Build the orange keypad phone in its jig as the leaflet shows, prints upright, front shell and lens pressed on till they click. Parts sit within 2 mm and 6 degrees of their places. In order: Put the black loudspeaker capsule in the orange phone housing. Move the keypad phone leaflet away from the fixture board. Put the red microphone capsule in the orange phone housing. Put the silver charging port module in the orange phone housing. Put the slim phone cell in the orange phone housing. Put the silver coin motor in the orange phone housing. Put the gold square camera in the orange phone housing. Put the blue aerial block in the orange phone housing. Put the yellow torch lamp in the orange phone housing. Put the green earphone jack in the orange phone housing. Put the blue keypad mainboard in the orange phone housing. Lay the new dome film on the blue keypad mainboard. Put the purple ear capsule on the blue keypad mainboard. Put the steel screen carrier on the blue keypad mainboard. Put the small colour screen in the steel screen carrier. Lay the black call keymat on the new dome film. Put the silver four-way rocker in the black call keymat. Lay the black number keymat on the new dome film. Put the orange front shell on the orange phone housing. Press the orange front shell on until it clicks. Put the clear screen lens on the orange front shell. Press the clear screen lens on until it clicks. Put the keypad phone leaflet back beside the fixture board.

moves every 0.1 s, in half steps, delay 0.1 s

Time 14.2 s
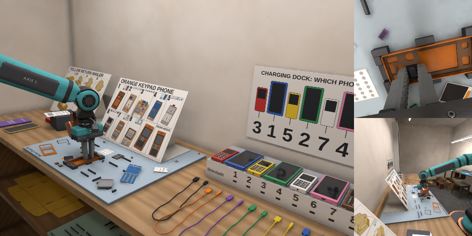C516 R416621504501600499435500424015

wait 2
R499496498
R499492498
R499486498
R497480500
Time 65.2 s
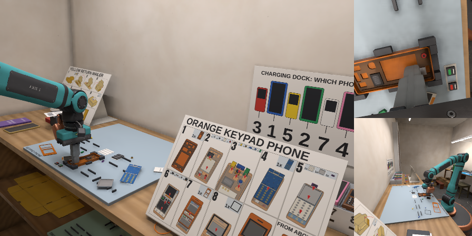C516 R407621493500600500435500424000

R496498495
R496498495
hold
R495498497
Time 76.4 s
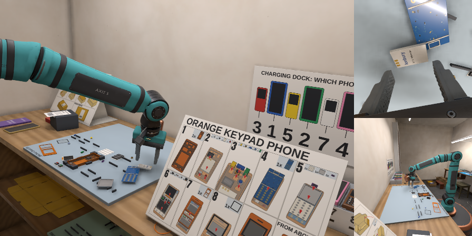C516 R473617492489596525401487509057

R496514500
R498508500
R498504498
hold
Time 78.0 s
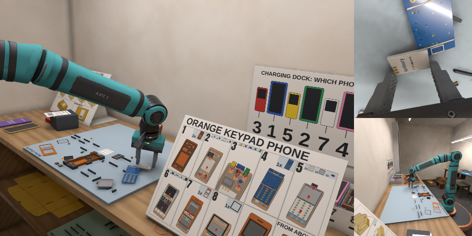C516 R473620492490596525401488509049

R490472499500498500500
R474454500502494500500
R442444505502484500500
R408444507504472500500
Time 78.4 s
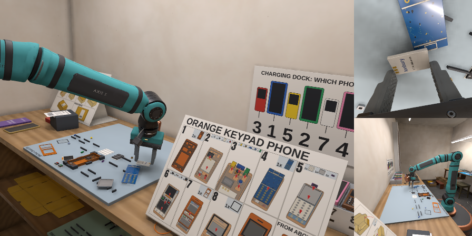C516 R471616492490596525401487507049

R378458511506456498500
R360476512510442498500
R351490512512432499500
R351496513514428498500
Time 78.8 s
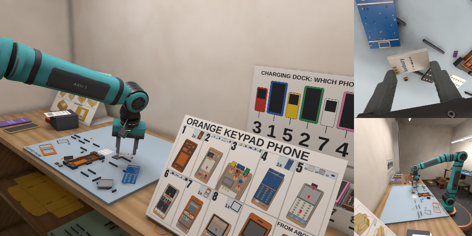C516 R451610494485596525402490481049

R349498512515426498500
R351500512518428498500
R357510510518432500500
R367522508516442501500
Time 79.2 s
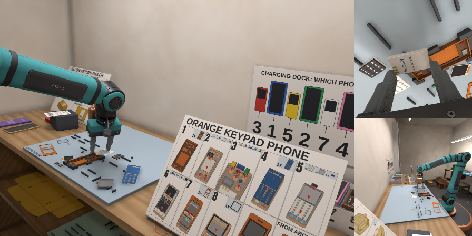C516 R426610496477594525418495443049

R394534506513458500500
R424538506508474500500
R456530503
R479516500
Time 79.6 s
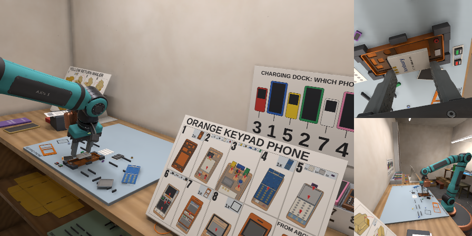C516 R410615498471592525434500425049

R493506498501498502500
hold
hold
hold
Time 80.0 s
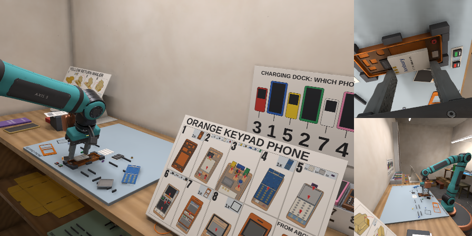C516 R408617498470592525435500424049

R499508498506500510500
R499516496513500521500
R500516497513500521500
R500510497
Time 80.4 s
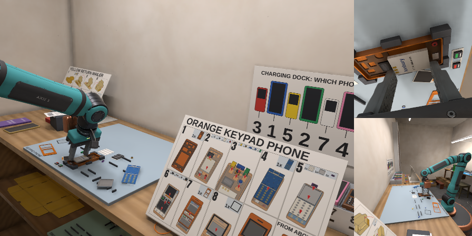C516 R408618497464589529435498424049

hold
hold
R502498499
R504498499
hold
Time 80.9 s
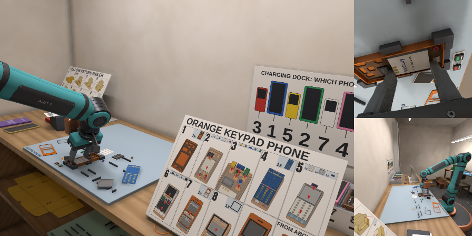C516 R408619497461587531435498424049

R503498500
R500498500502500499500
hold
R499498498503500497500
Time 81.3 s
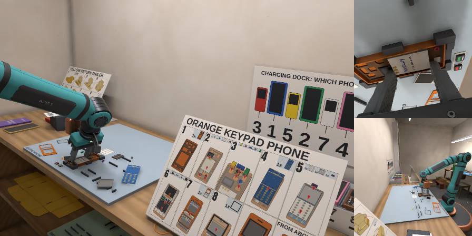C516 R409619497461587530435498424049

hold
hold
R499498498502500499510
R499498498500500500504
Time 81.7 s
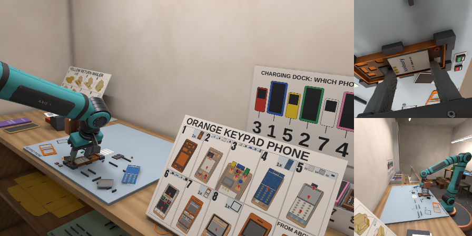C516 R409619497462587532435499424049

hold
hold
hold
hold
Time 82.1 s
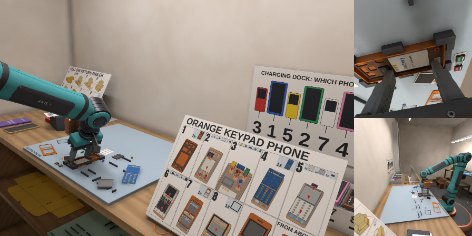C516 R409619497462587531435499424053

hold
R500496500
R500494500
R499488498
R499484498
R499478498
R499478498
